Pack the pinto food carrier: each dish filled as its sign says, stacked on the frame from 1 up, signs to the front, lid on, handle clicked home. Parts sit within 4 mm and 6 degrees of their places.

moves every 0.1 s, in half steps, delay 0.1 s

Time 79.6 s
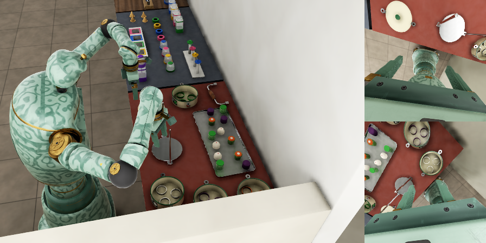C546 R488763479514599494459500409054e461733417 L451766558499600500527500404110e420723623

B520490542
B522489547
B523489550
B524488552
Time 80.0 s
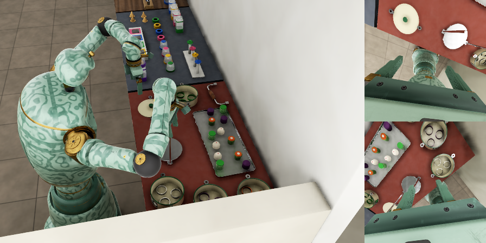C546 R501763493514599496470500405054e481733429 L454766567499600500539500408110e415723628

B525488553
B524488552
B523488549
B522489546
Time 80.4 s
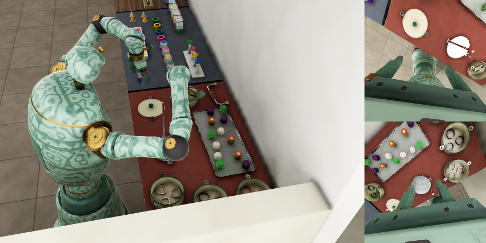C546 R513763514515599498486500401054e504733447 L455766580499600500552500415110e407723633

B520490543
B517491537
B514493530
B511494523
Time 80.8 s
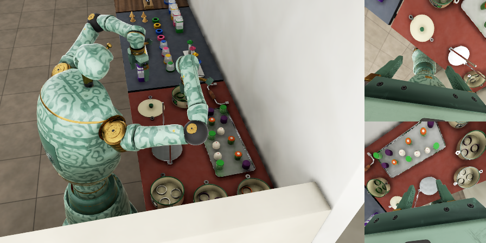C546 R521763532515599499498500400054e521733464 L455766590499600499563500422110e401723636

B507496516
B503498508
hold
hold
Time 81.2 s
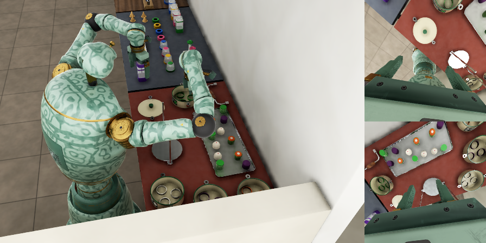C546 R524763539515599500503500400054e526733471 L455766594499600499567500426110e398723638

hold
hold
hold
hold
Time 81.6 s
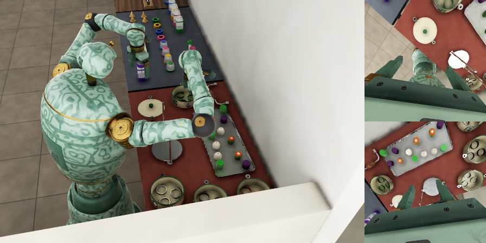C546 R524763539515599500503500400054e526733471 L455766593499600499567500426110e398723637

R510514501500502500500
R526534503500506500500
R542556505501510498500
R552570507501514498500
